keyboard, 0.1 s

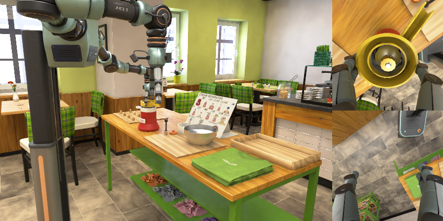R -29 122 805, 0 100 0, -10 0 99, 126, tips 0 -75 146, 12 74 147, -12 74 147. L -133 347 1909, 0 100 0, -23 0 -97, 115, tips 0 65 147, 12 -67 148, -12 -66 148. Base. Camera 562, 0 21 98, 100 0 0

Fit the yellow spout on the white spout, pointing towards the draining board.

L> s1 x15
